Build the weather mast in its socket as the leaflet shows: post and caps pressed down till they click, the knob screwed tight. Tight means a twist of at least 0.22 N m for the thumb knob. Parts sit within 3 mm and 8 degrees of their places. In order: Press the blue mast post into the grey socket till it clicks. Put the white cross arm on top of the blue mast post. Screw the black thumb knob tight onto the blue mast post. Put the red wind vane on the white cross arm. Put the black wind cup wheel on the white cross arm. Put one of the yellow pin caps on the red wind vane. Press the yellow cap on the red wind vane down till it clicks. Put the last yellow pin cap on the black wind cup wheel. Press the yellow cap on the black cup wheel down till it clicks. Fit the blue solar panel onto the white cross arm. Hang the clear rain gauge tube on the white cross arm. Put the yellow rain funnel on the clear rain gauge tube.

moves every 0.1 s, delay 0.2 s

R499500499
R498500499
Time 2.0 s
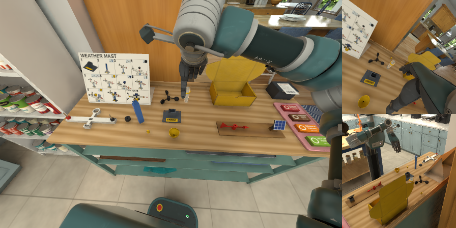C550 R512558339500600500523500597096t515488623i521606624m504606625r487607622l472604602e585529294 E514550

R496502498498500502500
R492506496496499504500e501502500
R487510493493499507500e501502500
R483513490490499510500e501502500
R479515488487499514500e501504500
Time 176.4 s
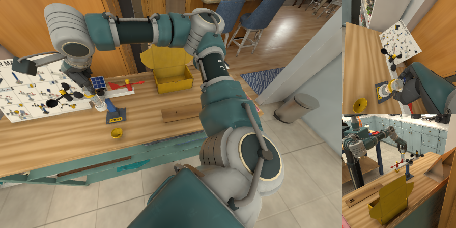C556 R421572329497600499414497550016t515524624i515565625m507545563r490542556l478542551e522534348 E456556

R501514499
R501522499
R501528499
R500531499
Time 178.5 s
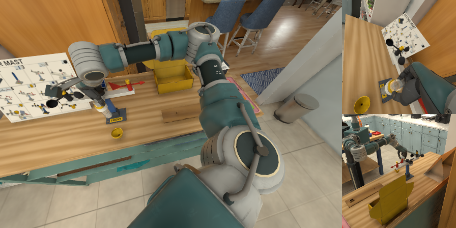C556 R422585328497600499414498550020t514521624i515567625m507545563r490542556l478542551e523540349 E456556

R504487491504490501500t500485500i500518500m500498507r500499506
R505496484505487500500t501483500i500519500m499499507r500499505l501498506e507496500
R507505475506484500500t501489500m499500506l500499504
R508513468506483500500t500496500r500500502l500500503
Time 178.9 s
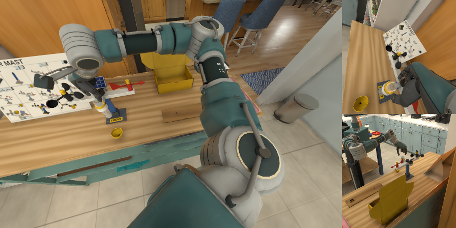C556 R423578326496600503409495540038t514510624i515582626m507543569r490541560l478541553e525538349 E456556

R510522466506483500500m500500503r500500502l500500502
R510529467507483500500t500501500r500500502
R510537472507482499500r500500502
R509544479507482498500r500500502l501500501e501517501
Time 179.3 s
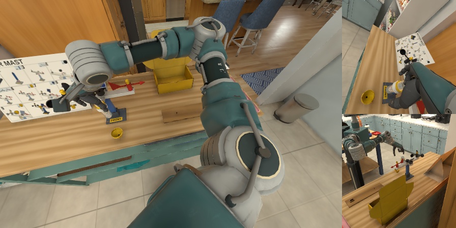C556 R427585314494599511402492516049t515503624i515591625m506543574r490540563l478540558e525541349 E456556

R507548489506483498500r500500502
R506547495506484498500
R504542500505486498500
R502534502504489498500
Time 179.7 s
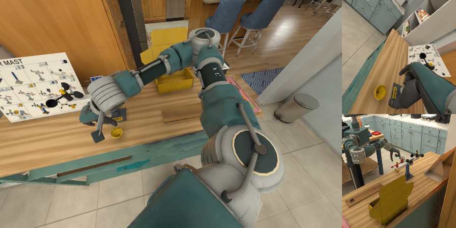C556 R431603307492598520401494489049t515503624i515591625m506543574r490540566l479540559e526549350 E456556

R500525503503493499500
R499517503502496500500
R500509501501498500500
hold
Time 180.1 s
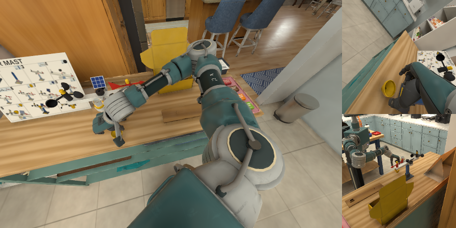C556 R431617308491597524403497475049t515503624i515591625m506543574r490540566l479540559e526555349 E456556

hold
hold
hold
hold
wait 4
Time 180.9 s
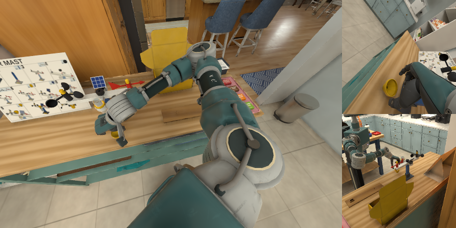C556 R431618309491596525403497474049t515503624i515591625m506543574r490540566l479540559e527555349 E456556

hold
hold
R500501499
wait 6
R499508501e501502500
R499517503t500503500i500498500e499505499
R499520503499500499500t500505500i500495500e500509499
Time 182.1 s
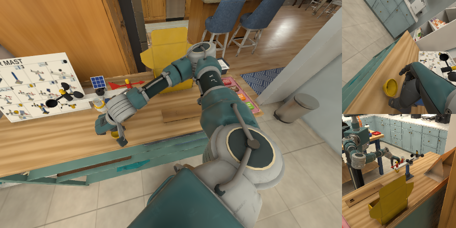C556 R431619309491596525403497474049t515503624i515591625m506543574r490540566l479540559e527556349 E456556

R499516502t500505500e500508499
R499509501t500505500i500495500
R500503499t500504500i500495500
Rt500504500i500495500
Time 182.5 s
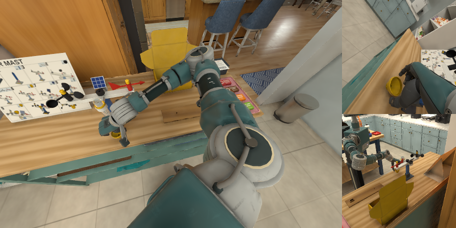C556 R431627311492597524403498474042t515508624i515586625m506543574r490540566l479540559e526559349 E456556

Rt500504500i500495500
Rt500504500i500495500
Rt500503500i500495500
Rt501500500i500499500
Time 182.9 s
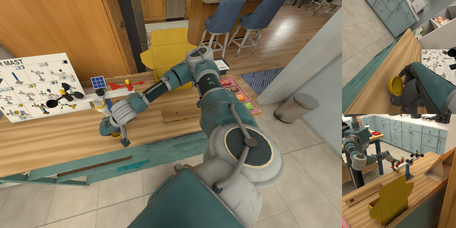C556 R431627311492597524403498474034t515512624i515580625m506543574r490540566l479540559e526559349 E456556

Rt501505500i501495500m500500499r500500499
Rt501509499i501492499m500500497r500500497l500500497
Rt500509499
Rt500510499i501490499m500500497r500500497
